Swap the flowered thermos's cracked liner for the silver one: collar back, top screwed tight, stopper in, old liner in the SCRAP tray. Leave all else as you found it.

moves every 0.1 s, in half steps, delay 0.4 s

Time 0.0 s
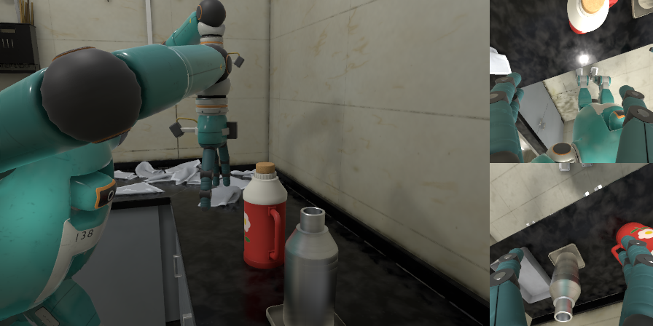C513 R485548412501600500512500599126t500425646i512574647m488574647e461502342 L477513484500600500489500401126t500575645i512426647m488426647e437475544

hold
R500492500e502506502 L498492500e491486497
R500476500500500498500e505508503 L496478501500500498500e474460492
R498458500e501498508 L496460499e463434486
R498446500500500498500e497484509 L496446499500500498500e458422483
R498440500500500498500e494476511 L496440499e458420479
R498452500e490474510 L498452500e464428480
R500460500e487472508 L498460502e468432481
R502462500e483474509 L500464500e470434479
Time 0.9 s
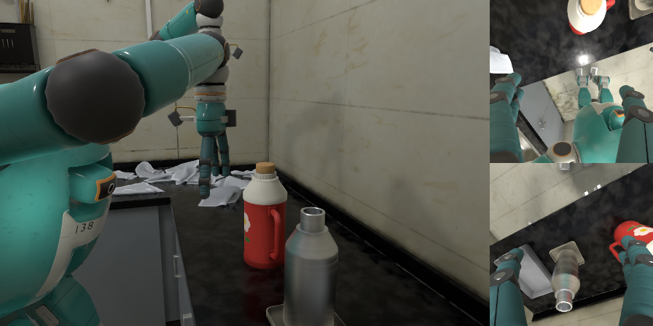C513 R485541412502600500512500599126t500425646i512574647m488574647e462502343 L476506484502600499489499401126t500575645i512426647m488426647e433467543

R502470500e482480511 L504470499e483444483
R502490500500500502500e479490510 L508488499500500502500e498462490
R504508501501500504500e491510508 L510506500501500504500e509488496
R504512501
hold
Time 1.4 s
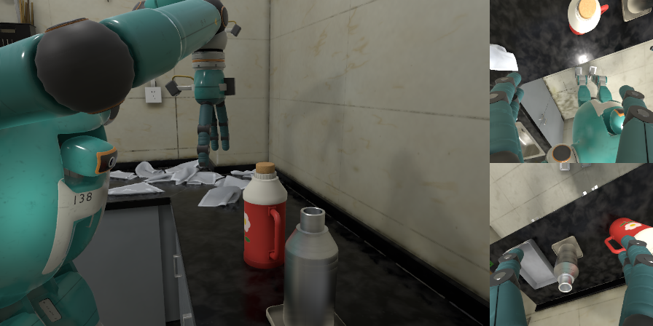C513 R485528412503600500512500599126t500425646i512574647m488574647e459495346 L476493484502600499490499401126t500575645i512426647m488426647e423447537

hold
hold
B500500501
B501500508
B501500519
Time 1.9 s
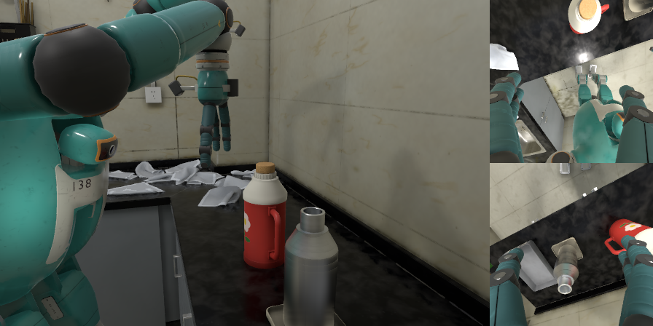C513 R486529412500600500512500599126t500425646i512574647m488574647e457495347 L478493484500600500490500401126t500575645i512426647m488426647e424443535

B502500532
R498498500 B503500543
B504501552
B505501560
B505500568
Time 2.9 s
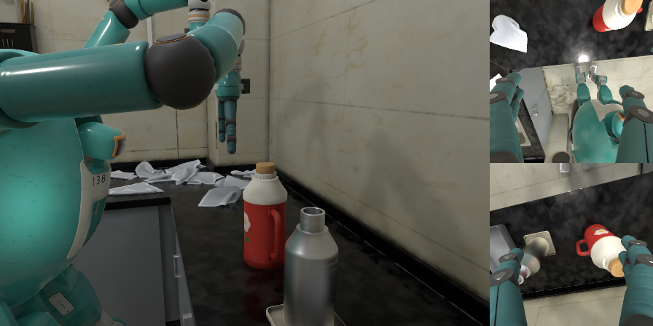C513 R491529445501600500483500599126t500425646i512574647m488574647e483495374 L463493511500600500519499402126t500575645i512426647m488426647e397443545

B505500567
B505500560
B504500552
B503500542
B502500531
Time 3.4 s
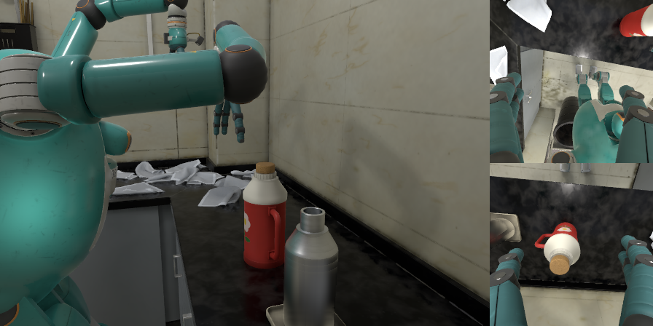C513 R488528476501600500456500590126t500425646i512574647m488574647e500495406 L443493532501600500545499411126t500575645i512426647m488426647e370443546

B501501519
hold
hold
hold
hold
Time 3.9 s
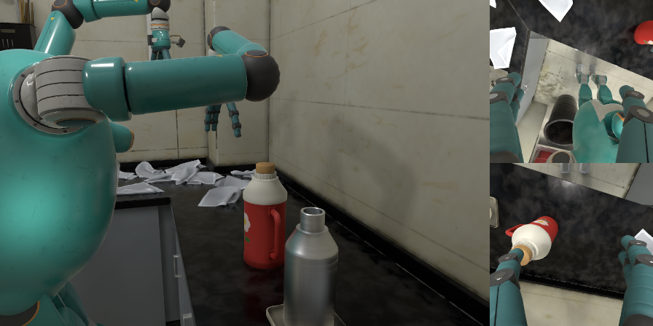C513 R484528491501600500444500583126t500425646i512574647m488574647e504495423 L430493540501600500557499418126t500575645i512426647m488426647e357443544

hold
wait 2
L498498502500498500500
L494496509502496498500
L489492516501492496500
L484490523501490496500
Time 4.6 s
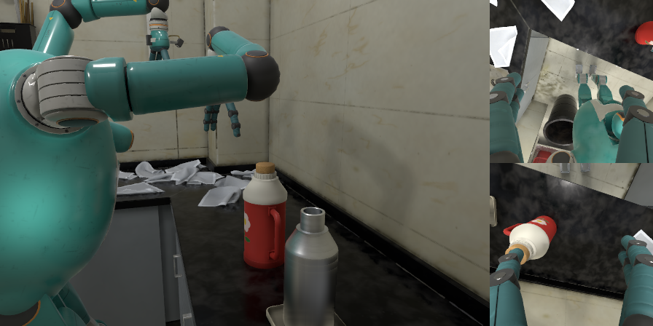C513 R483528492501600500444500583126t500425646i512574647m488574647e505495424 L430493541500600500558500418126t500575645i512426647m488426647e356443544

L479486528501488496500e470502501
L473486533501484494500e464502500
L470484536503482491500e458506503
L465486541500480490500e455512508
L461488543498480490500e451518509
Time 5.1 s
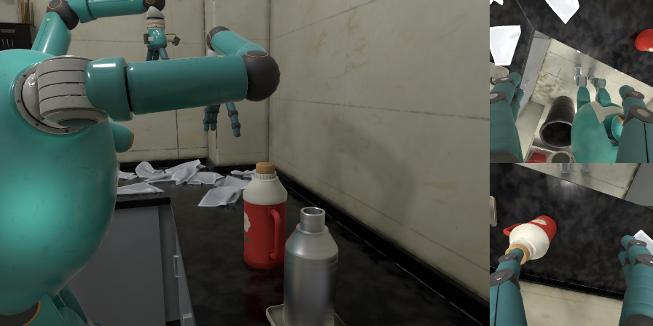C513 R483528492501600501444500583126t500425646i512574647m488574647e505495424 L426490546504600501564498423126t500575645i512426647m488426647e351443545

L459492546498478490500e451522511
L457496546498476490500e450528515
L457500544496476489500e450532517
L459510542492478489500e453538519
L462516539490478492500e459544523
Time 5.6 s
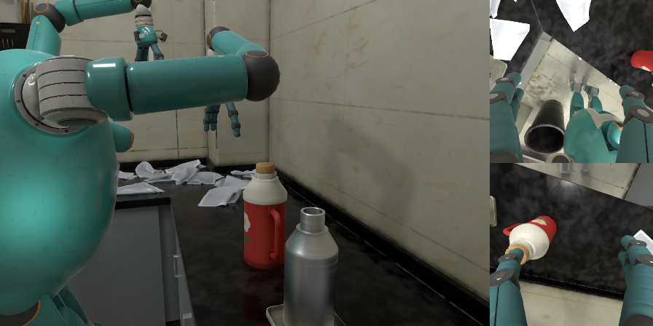C513 R483529492500600500444500583126t500425646i512574647m488574647e505495424 L417487557513599502577491437126t500575645i512426647m488426647e338448547

L468522536488480492500e464550527
L475530533486482492500e470554528
L484536525484484493500e479558530
L495542517484488493500e489558532
L506544511485492495500e500560535
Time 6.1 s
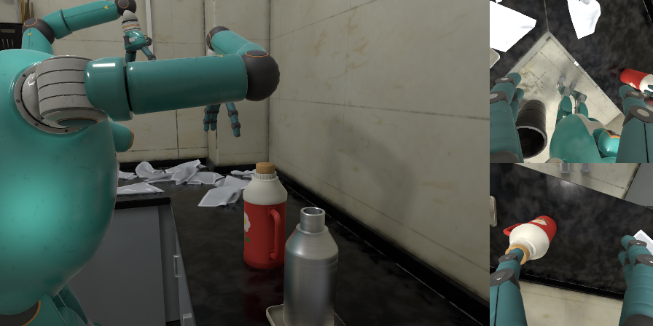C513 R483528492501600501444500583126t500425646i512574647m488574647e505495424 L407489567522598498586480454126t500575645i512426647m488426647e327456552

L517546503484494499500e513558538
L528546495486496500500e525556538
L538546485488500502500e537554538
L547544478488504502500e547548536
L552538471491506504500e555540533
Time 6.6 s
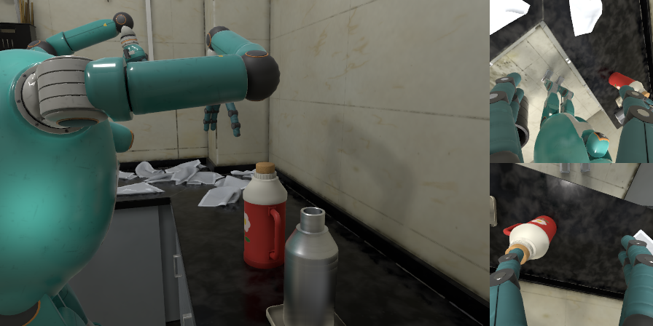C513 R483528492501600501444500583126t500425646i512574647m488574647e505495424 L406501572529594485589468469126t500575645i512426647m488426647e323476563

L554534462493508507500e560528528
L557532455495510509500e567520525
L557524453499510508500e571514520
L554520450503512508500e574508515
L552514448508512509500e571496510
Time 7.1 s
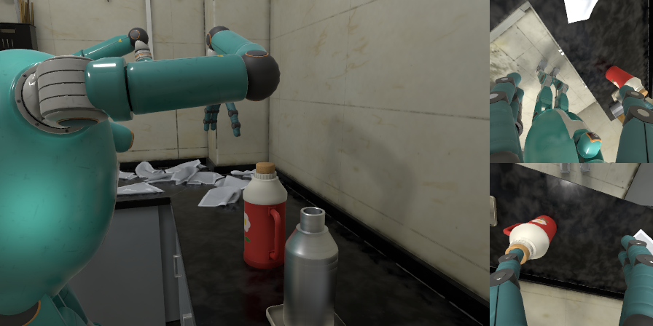C513 R483528492501600500444500583126t500425646i512574647m488574647e505495424 L419513565524594475590468469126t500575645i512426647m488426647e337488572

L547512447510512508500e570488504
L542510450510512508500e569486500
L536506453512510508500e562478495
L531508458514510508500e560480494
L528502461515510505500e553476491
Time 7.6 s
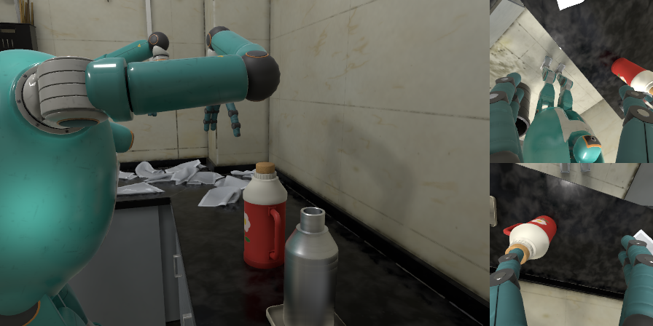C513 R483529492501600500444500583126t500425646i512574647m488574647e505495424 L432518553514596476588477459126t500575645i512426647m488426647e353489576

L522504466513508506500e549474487
L519500468513506506500e540474487
L516500473513506504500e536478487
L513502479511504504500e530482489
L509500484509502503500e523484490
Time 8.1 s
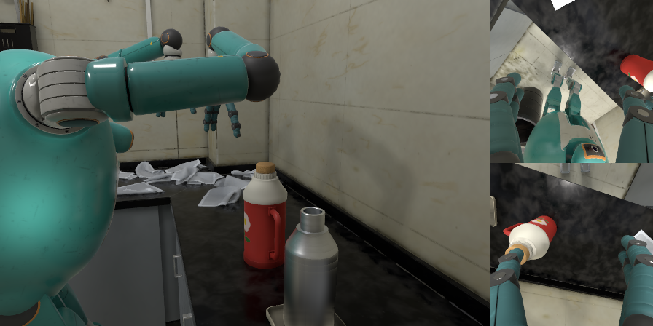C513 R483529492501600500444500583126t500425646i512574647m488574647e505495424 L441520541505599487585490448126t500575645i512426647m488426647e370484575

L506498489508502501500e517486491
L505502493506502501500e511494496
L503500495e508494497
hold
hold
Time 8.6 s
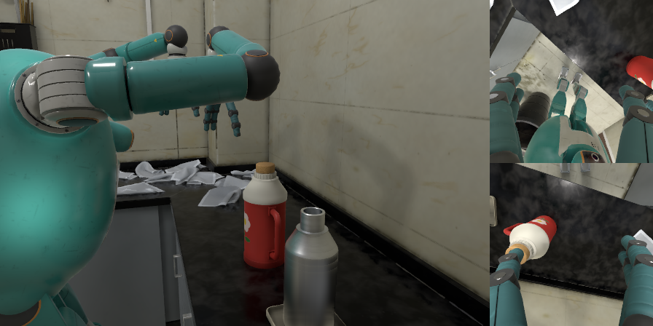C513 R483528492501600500444500583126t500425646i512574647m488574647e504495424 L444520535500600499583499444126t500575645i512426647m488426647e380477571

hold
hold
hold
Re499476492
Re498454486
Re497446484
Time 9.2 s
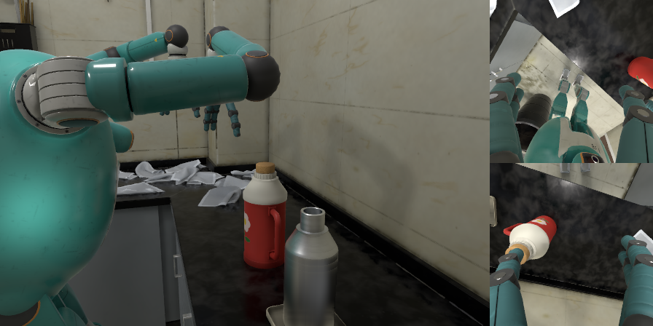C513 R483528492501600501444500583126t500425646i512574647m488574647e505495424 L445520535500600500583500444126t500575645i512426647m488426647e381477571

Re496452487
R500500500e494452487
Re494468491
hold
R500500500
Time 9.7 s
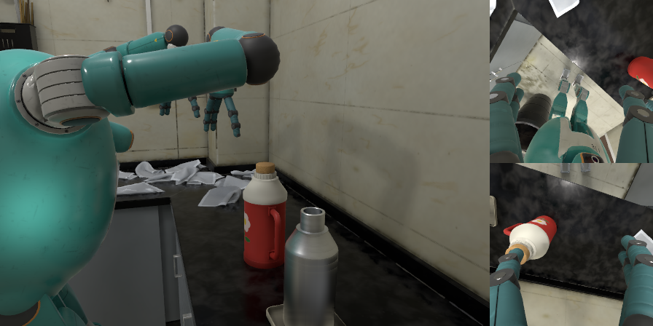C513 R483529492501600500444500583126t500425646i512574647m488574647e504485421 L445520535500600500583500444126t500575645i512426647m488426647e381477571

L500500500
hold
Rt500501500i500499500m500499500
R502500498500504500500t500510500i500490500m500490500 L505508495496498503500
R507502495500510500500t500512500i500488500m500488500 L516520489491492506500
R512506490500516500500t500511500i500489500m500489500 L529536483482482511500
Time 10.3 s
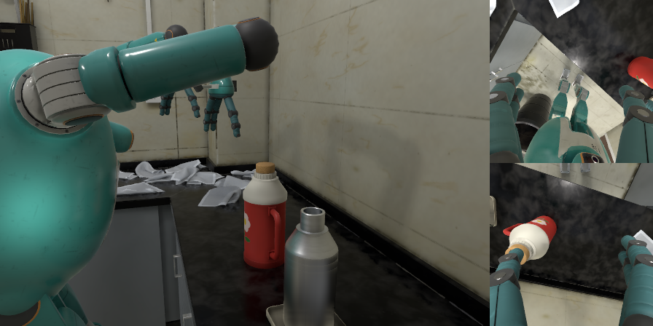C513 R483528492501600501444500583126t500425646i512574647m488574647e503481420 L445520535500600500583500444126t500575645i512426647m488426647e381477571

R518506487498522500500t500508499i500490499m500490499 L540550475474476515500
R524508484498528500500t500507500i500489500m500489500 L549562467466470516500
R527508481500534500500t500506500i500489500m500489500 L554570462462466517500
R530510476500540500500t500506500i500488500m500488500e505496469 L556576462458464514500
R534512474500546500500t500507500i500489500m500489500 L556576460457462510500
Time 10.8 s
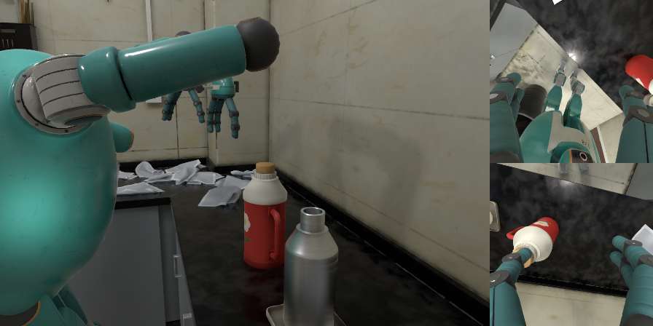C513 R486529490501600500453500588105t500438646i512560647m488560647e504481418 L450527531493599487589500454126t500575645i512426647m488426647e388482570

R538512471500550500500t500507500i500490500m500490500 L556576460457462508500
R539514469500552500500t500508500i500495500m500495500 L556576460456464506500
R541514470500554500500t500509500i500496500m500496500 L554576460456464502500
R541514470498554500500t500509500i500498500m500498500 L554578460455464498500
R538514471498552500500t500504500i500493499m500493499 L554578460456462494500
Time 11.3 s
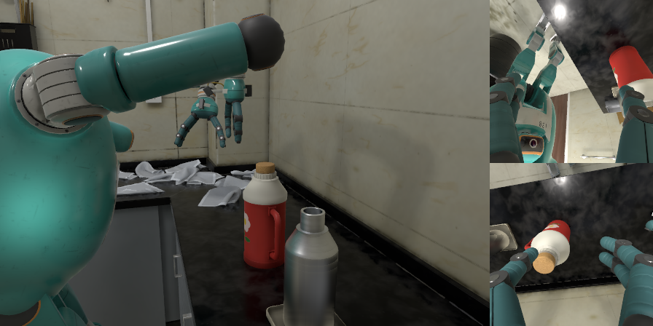C513 R495532483501600500492500600079t500448646i512544647m488544647e506481410 L466546519493584447599500487126t500575645i512426647m488426647e398500568

R536514471500548500500t500498500i500499500m500499500 L554576458456462492500
R534512474500544500500t500502500e499496472 L553576456456464490500
R531510478500540500500 L551578456457464487500
R524506484500532500500i500502500m500502500 L548570461463464484500
R520506484500524500500 L542562464469468483500
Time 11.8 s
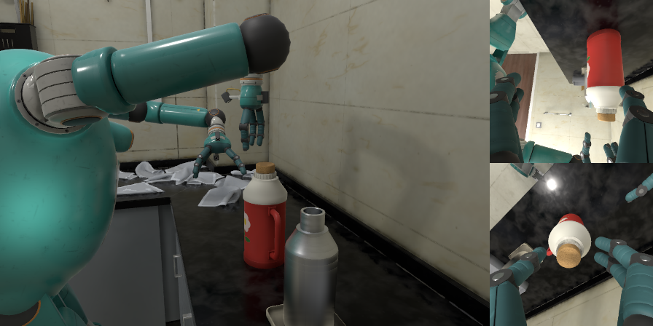C513 R506536475500600500540500591064t500457646i512537646m488537646e507483400 L482567507518555418598500521126t500575645i512426647m488426647e398526564

R514504487500518500500 L532546472475476486500
R509504492500514500500 L521532480484484491500
R506502497 L512518490491492495500
hold
hold
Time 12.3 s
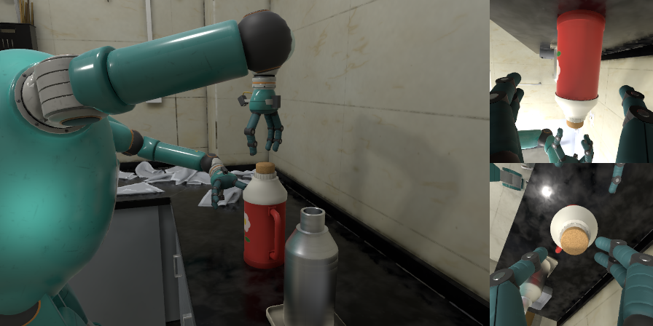C513 R512538470500600500565500576064t500459646i512540647m488540647e506483396 L495584497547522415587500549126t500575645i512426647m488426647e395552551

hold
R500508502 L510504486
R500514502 L521508470
R501522504 L533510456
R501526506 L538512449
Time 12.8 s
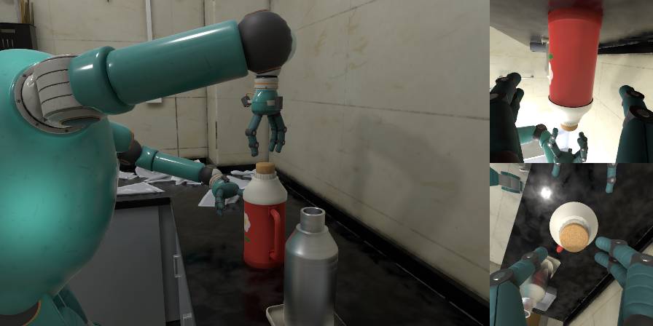C513 R513538470500600500567500574064t500459646i512540647m488540647e506483395 L497586496551518416586501552126t500575645i512426647m488426647e395556548

R501526504 L537512445
R498526502 L533512445
R498524500 L533510445500498498500
R500524500t500504500i500496500m500496500 L531512446t500496500i500504500m500504500
R500520500t500512500i500488500m500488500 L527510455t500488500i500512500m500512500
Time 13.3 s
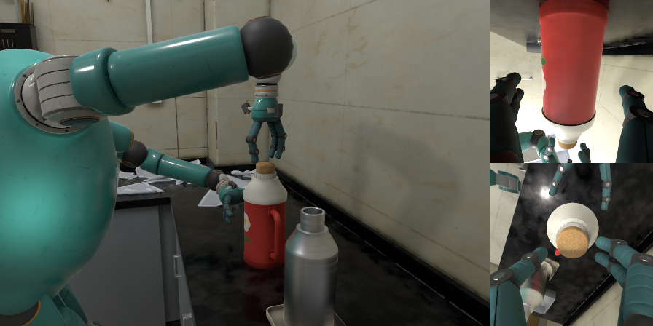C513 R513544471500600500567500574064t500459646i512540647m488540647e507486396 L505589485550518415586501551126t500575645i512426647m488426647e404557539

R500514500t500512500i500488500m500488500 L521506468t500488500i500512500m500512500
Rt500501500i500499500m500499500 L511502484t500490500i500511500m500511500
R500502500t500510497i500492498m500492498 Lt500493500i500499500m500499500
Rt500522493i500483496m500483496 Lt500498502i500505501m500505501
Rt500535486i500473492m500473492 Lt500484504i500516503m500516503
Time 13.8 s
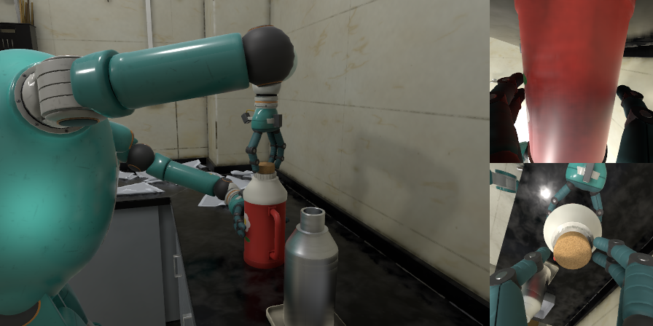C513 R513550471500600500567500574048t500467646i512532647m488532647e508488396 L513591472551517416585500552113t500565646i512435647m488436647e412557527

Rt500533486i500474492m500474492 Lt500470502i500530502m500529502
Ri500473491m500473491 Lt500466501i500531502m500529502
Lt500464498i500532500m500531500
Rt500532486 Li500532500
hold
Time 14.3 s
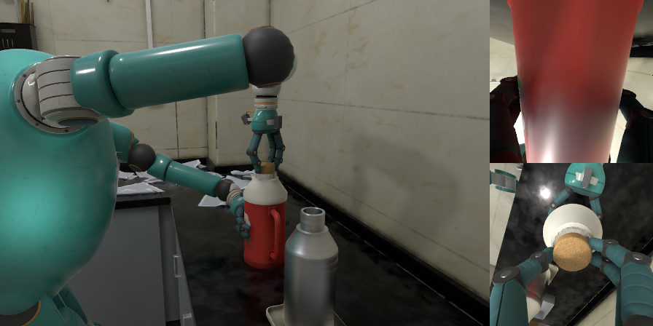C513 R513550471500600500567500574040t500472645i512529646m488529646e508489396 L513592471551517416585500552104t500560647i512439647m488440647e413557527

hold
R500488500t500537482i500470489m500470489
R500478500t500539480i500467488m500467488
R500466502t500540479i500467487m500466487
R500460502
R500466500m500467487
R500468502t500539480
R498488498
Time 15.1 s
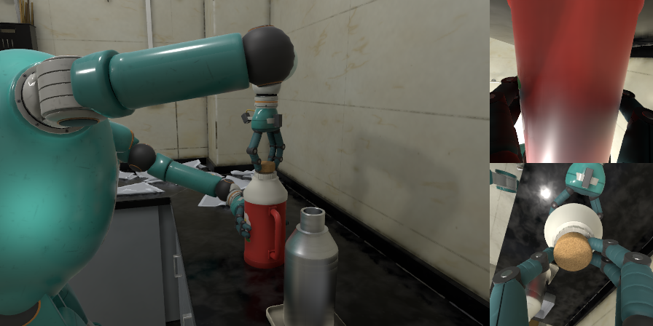C513 R513549471500600500567500574039t500472645i512529646m488529646e508488396 L514592471551517416585500552103t500560646i512439647m488440647e413557527

R498500500
hold
hold
R512500490500508500500t500537482i500469489m500469489e499492494
R527500481500514500500t500531486i500474491m500474491
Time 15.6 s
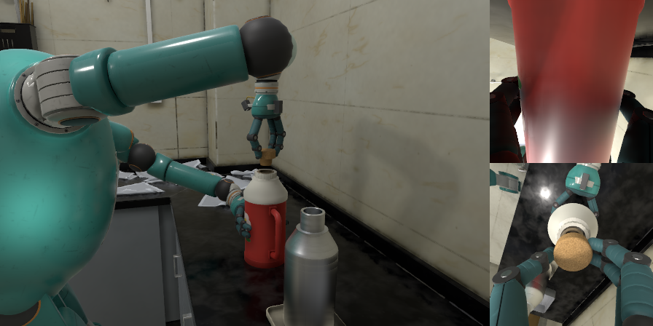C513 R513541471500600500567500574039t500473644i512529646m488529646e507485396 L514592471551517416585500552103t500560646i512440647m488441647e413557527

R545502470500524500500t500526491i500478494m500478494
R560508459500532500500t500520494i500483496m500483496
R569526453500542500500t500516496i500486497m500486497
R573544451500550498500t500514496i500488497m500487497
R561566457498552498500t500513497i500489498m500489498
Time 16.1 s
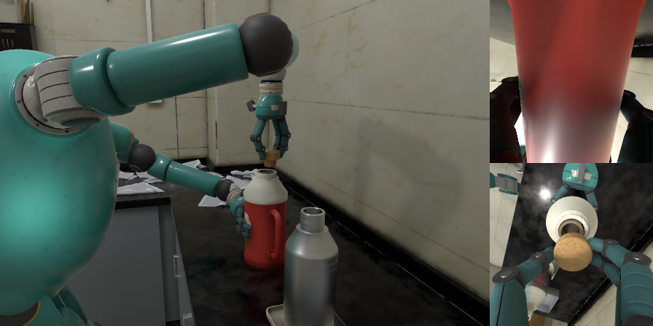C513 R519541467500600500574500567040t500472644i512529646m488529646e507484393 L513592471551517416585500552103t500561646i512440647m488441647e413557527

R547582467500552500500t500512497i500490498
R535594478500548500500m500490498e503532495
R525598483500546498500t500511497i500491498
R520600486500544498500m500491498
R520604486500542500500t500510498
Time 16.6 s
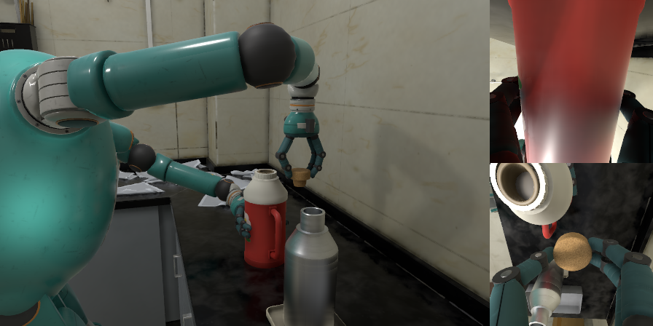C513 R535553456500600500595501532041t500471645i512529646m488529647e507489387 L513592471551517416585500552103t500561646i512440647m488441647e413557527

R520602486500542500500
R520600486500544498500
R518594489500540498500i500492498e501544516
R516586489500534500500m500492498e499540518
R511570492500524500500
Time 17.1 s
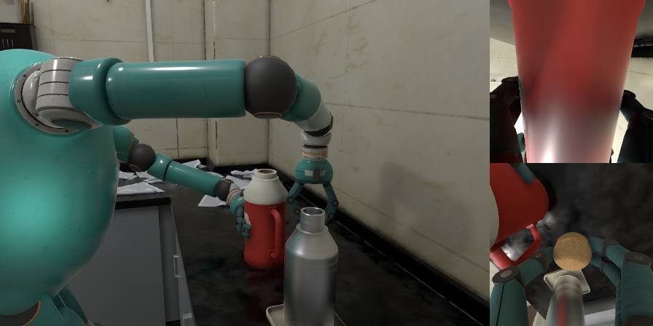C513 R542581452499600499599501490041t500471645i512529646m488529647e508500388 L513592471551517416585500552103t500560646i512440647m488441647e413557527

R505552495502512498500
R500536500502504498500
R500524500
R500512500500500500500
R500504500
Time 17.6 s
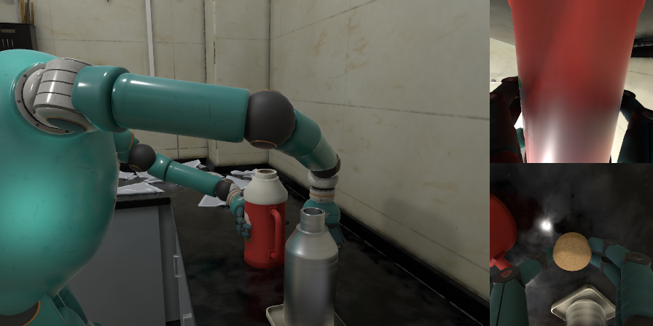C513 R546605449500600500591500459042t500470645i512529646m488529646e508514393 L513592471551517416585500552103t500560646i512440647m488441647e413557527

hold
hold
R500502500t500505499i500496500m500496500
R500500500t500499500i500500501m500500501
Rt500498500i500502500m500502500
Rt500497500i500503500m500503500
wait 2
R500480500t500496500i500503500m500503500
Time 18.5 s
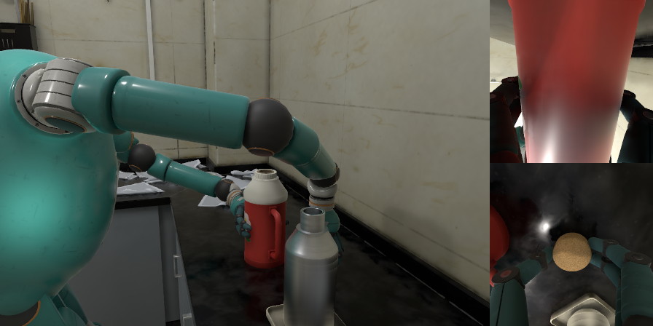C513 R546608449500600500591500459044t500469646i512530647m488530647e508516393 L513592471551517416585500552103t500561646i512440647m488441647e413557527

R500460502t500488500i500512500m500512500
R499446506500504500500
R500440510498510500500
R502422522500516500500
R501406530500522500500e504450511
R502396534498526500500
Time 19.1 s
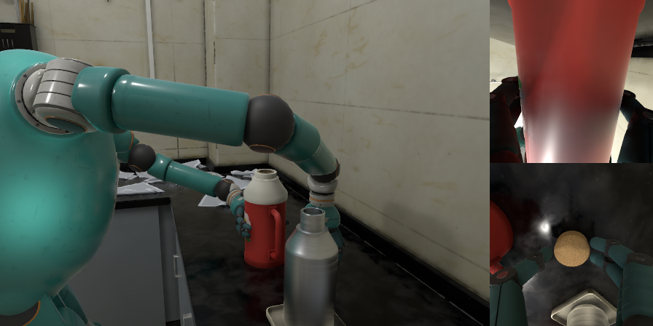C513 R546602449500600500591500458060t500461646i512537647m488538647e508512392 L513592471551517416585500552103t500561646i512440647m488441647e413557527

R500394536498526502500
R498394537500526502500
R494396536500528500500
R478400536500530500500e498450523
R458410538498532500500
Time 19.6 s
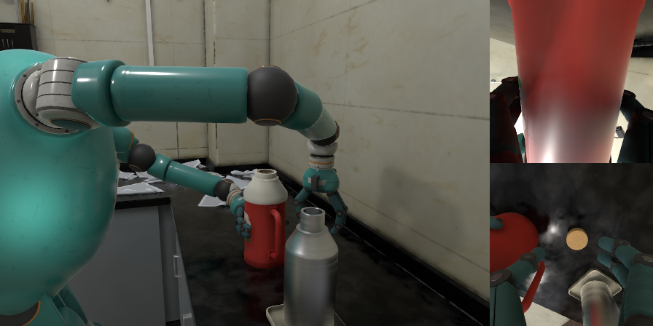C513 R546578456500600500581499442071t500455646i512543647m488544647e509500395 L513592471551517416585500552103t500561646i512440647m488441647e413557527

R431430533498534500500
R410454528500534500500
R400476520500530500500
R403492515500526500500
R425510511498520502500
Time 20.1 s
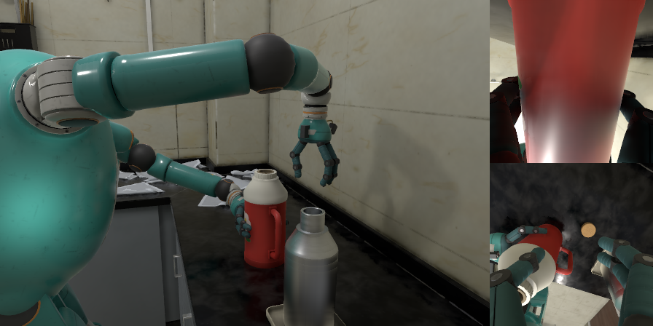C513 R541553465500600500564500423071t500455646i512543646m488544647e508490398 L513592471551517416585500552103t500561646i512440647m488441647e413557527

R449524509498512502500t500504500i500496500m500496500
R472534505500506502500t500512500i500488500m500488500e501504504
R492532501t500512500i500488500
R500518498t500511500i500489500m500489500
Rt500508498i500494499m500494499
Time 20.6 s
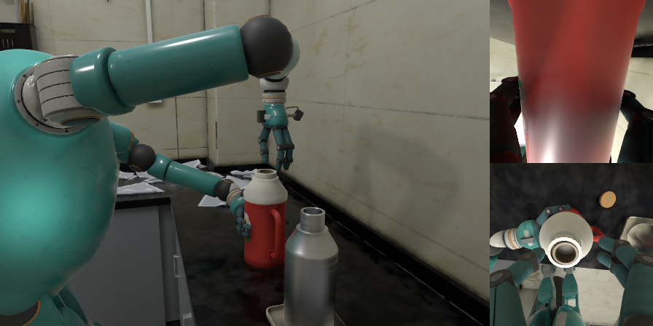C513 R517547471500600500542500409071t500455646i512543646m488544647e507485397 L513592471551517416585500552103t500561646i512440647m488441647e413557527

Rt500520495i500485497m500486497
Rt500532488i500476493m500477493
Rt500534487i500474493m500475493
Rt500535486i500472492m500473492
Rt500535487
hold
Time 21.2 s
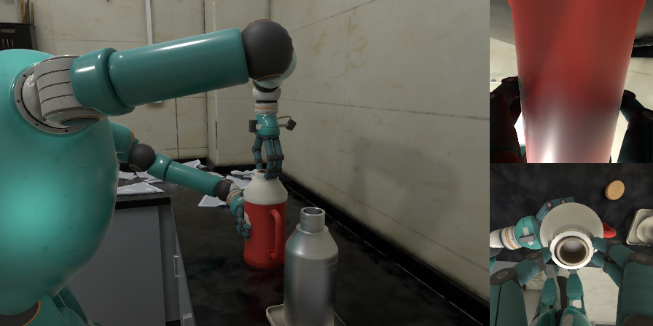C513 R513553472500600500540500408050t500466645i512533646m488532646e507486397 L513592471551517416585500552103t500560646i512440647m488441647e413557527

hold
R502502500500478500500
R502502500500452500500
R502502500500424500500
R502502500502402500500
R502502500502392500500e502504498
R504502499502390502500
R504502499500390502500
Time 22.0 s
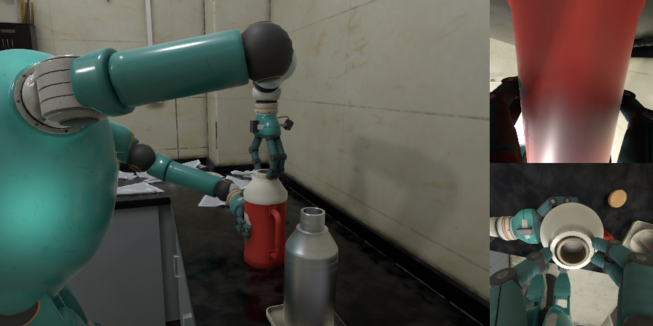C513 R513553472500600499567500426049t500467645i512533646m488532646e507487398 L513592471552517416585500552103t500560646i512440647m488441647e413557527

R504502499500392500500
R502502500502390500500e500504498
R502502500502390502500
R502502500500392502500
R502500500500392502500
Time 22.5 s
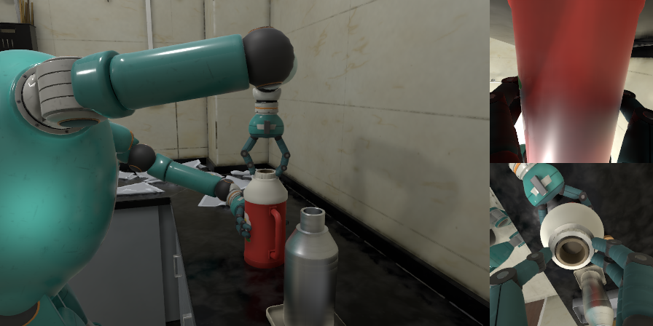C513 R513553471500600499600500508049t500467645i512533646m488532646e508489397 L513592471551517416585500552103t500561646i512440647m488441647e413557527

R502500500500392502500e500502500
R502500500500392500500
R502500500500392500500
R502500500500392502500
R502500500500392502500e500502500
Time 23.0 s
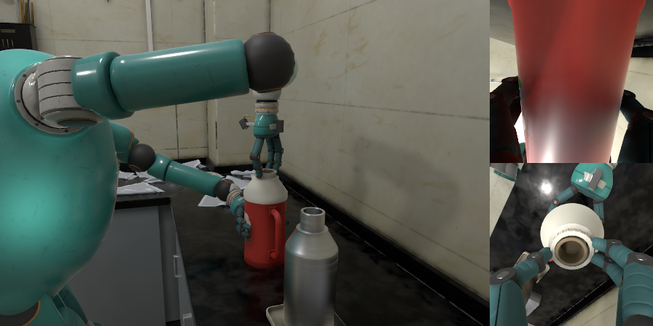C513 R513553471500600500536500593049t500467645i512533646m488532646e508490397 L513592471551517416585500552103t500560646i512440647m488441647e413557527

R502500500500392500500
R502500500500392500500
R502500500500392500500
R502500502500392500500e500502500
R502500502500392500500
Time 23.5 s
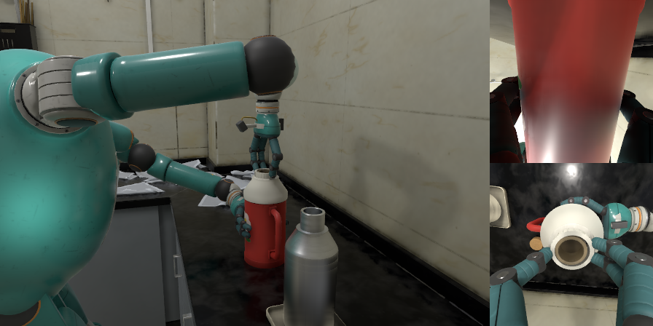C513 R514553471500600500448500585049t500467645i512533646m488533646e508492397 L513592471551517416585500552103t500560646i512440647m488441647e413557527

R500500500502392502500
R500500500502392502500e502502500
R502500500500392500500
R500500500500392500500
R502500500500392500500
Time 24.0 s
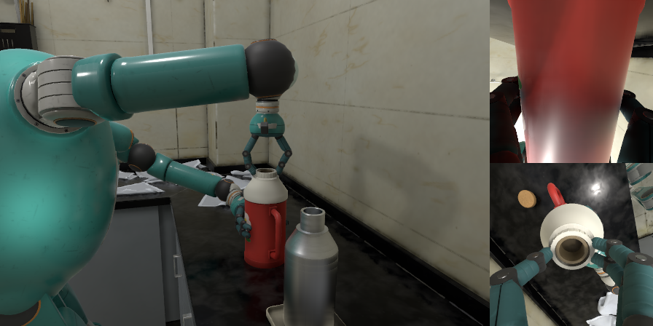C513 R514553472500600500401500490049t500467645i512533646m488533646e508494397 L514592471551517416585500552103t500560646i512440647m488441647e413557527

R502500500500400500500t500526492i500478495m500479495e500500500
R502500500500438500500t500509498i500492499m500493499
R502502500500478500500t500499500i500501500m500501500
R502502500t500498500i500502500m500502500
Rt500497500i500503500m500503500
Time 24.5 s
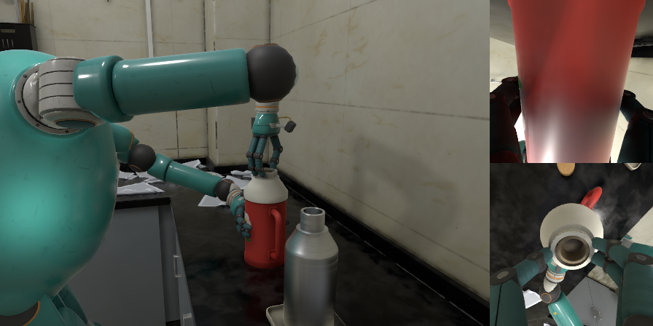C513 R514552472500600500447500415049t500467645i512533646m488533646e509495397 L514591471551517416585500552103t500561646i512440647m488441647e413557527

hold
R500500500500504500500t500496500i500503500m500503500
R500500500500522500500m500503500
R500500500500544500500
R500500500500572500500
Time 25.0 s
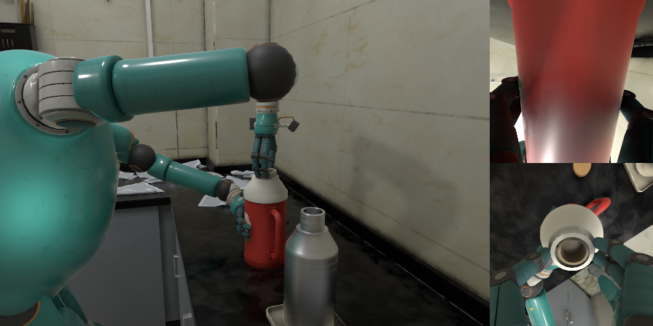C513 R514553472500600499464499407056t500463645i512536646m488536646e509494397 L513592471551517416585500552103t500560646i512440647m488441647e413557527

R500500500500594500500t500499501
R500500500500602500500e498492500
R500500500500602500500
R500498500498602498500
R500502498498604500500
